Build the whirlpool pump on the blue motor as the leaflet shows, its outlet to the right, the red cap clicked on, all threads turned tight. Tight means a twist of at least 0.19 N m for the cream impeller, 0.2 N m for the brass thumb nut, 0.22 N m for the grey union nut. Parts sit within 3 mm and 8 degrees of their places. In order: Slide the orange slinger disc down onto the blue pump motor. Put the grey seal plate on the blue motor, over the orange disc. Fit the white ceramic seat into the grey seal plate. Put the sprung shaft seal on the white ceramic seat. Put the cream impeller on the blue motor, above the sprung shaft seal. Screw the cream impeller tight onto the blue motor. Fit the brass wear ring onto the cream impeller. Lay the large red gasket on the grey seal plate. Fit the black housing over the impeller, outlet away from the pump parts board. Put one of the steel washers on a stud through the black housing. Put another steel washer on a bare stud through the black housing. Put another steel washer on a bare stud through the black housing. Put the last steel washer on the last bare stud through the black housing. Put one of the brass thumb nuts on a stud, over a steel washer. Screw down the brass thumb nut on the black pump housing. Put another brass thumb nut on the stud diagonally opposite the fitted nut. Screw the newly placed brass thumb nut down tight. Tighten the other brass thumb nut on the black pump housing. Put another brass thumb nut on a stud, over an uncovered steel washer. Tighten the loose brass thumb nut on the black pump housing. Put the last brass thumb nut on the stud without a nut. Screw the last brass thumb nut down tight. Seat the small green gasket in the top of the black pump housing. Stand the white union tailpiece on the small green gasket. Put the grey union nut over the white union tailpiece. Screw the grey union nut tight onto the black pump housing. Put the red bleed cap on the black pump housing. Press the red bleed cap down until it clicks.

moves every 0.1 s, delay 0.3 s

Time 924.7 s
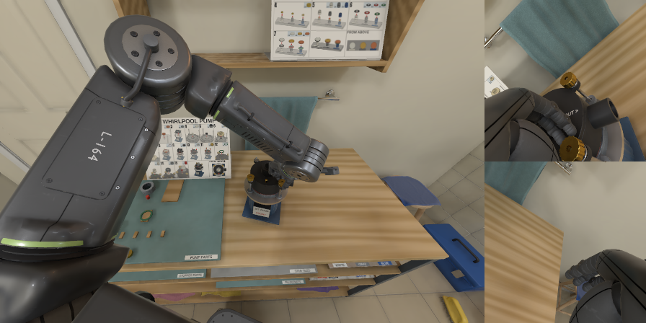C542 R619558290500600500531500595081t513490603i518589604m503590605r489590602l476588586e620533195 L531596337500600499512499401025t513480604i520442605m505443605r492466554l482467548e468514317 E518542

Lt500496500i500505500m500505500r500500501
hold
Lt500496500m500505500
Lt500493498i499502499m500502498
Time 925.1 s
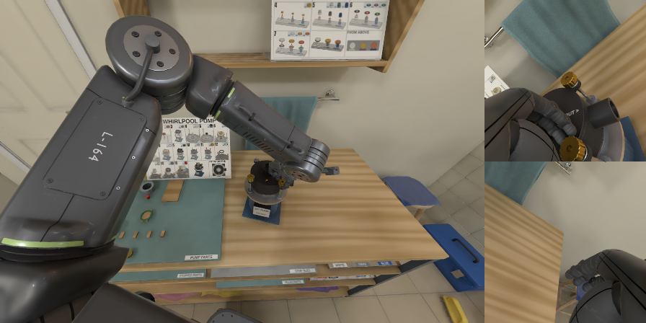C542 R619558290500600500531500595081t513490603i518589604m503590605r489590602l476588586e620533195 L531596337499600499513500401026t513480604i520442605m505442606r492466555l482467550e469514317 E518542

Lt502479493i498508497m500508496r500500498l500500498
Lt504467485i498515494m500514492
L498499500500506500500t504465482i498516493m499516492r500500497l501500498e498497499
L498499500500516500500t504465482i498518493m499517492l501499498
L498499500500532500500t503466483r500500498e470506510
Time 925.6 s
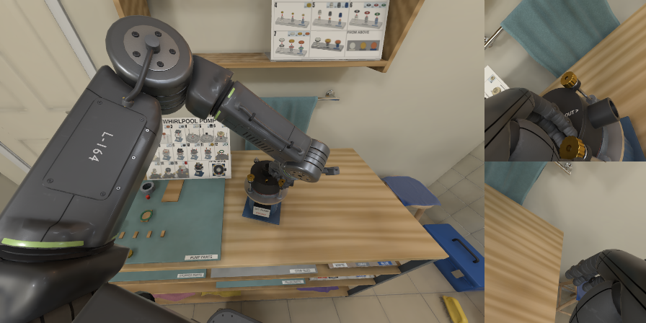C542 R619558290500600500531500595081t513490603i518589604m503590605r489590602l476588586e620533195 L531596337499600499513500401017t513476604i519447605m505446605r492466555l482467549e469514317 E518542

L498499500500550499500t502467484i497516494r500500498l500500498
L498499500500564499500t501470487i496513495m500514494r500500498l500500498
L498499500500572499500t501475490i496510497m500511496r500500498e441514511
L498500499500574499500t500480493i498508498m500508497r500500498l500500498
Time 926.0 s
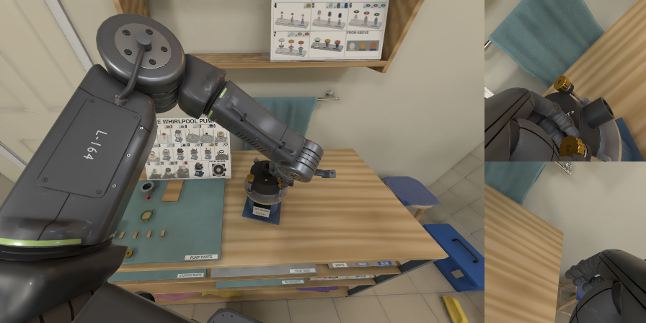C542 R619558290500600500531500595081t513490603i518589604m503590605r489590602l476588586e620533196 L531596337499600499494499400015t514475604i522448604m505447604r492466552l483466547e466513317 E518542

L497500499500570499500t499484495i499507498m500507498r500500498
L498500500501565499500t498488497i499505498m500505498l500499498
L499499500501562498500t498490497i499506498r499499499e470546516
L499499500501561498500t499488497i499507498m500507497
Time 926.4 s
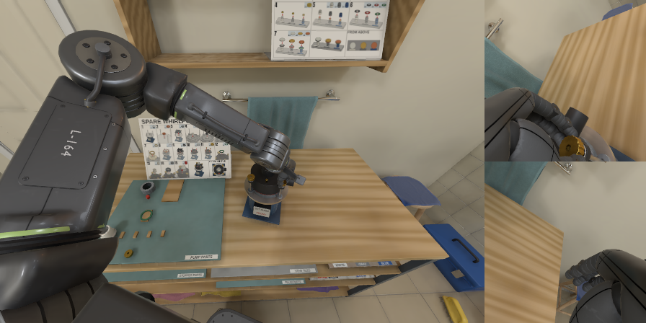C542 R619558290500600500531500595081t513490603i518589604m503590605r489590602l476588586e621533195 L532596337498600499429498430016t514475604i520447605m505446605r492466550l482467545e449517321 E518542

L498499501500563498500t500483495i499508498m500509497l500499499
L498500501499568498500t501477492i498510497m499511496r500499499
L498500500498573498500i498511496
L499500500497577498500t500480492i498511496r500499499e541542510
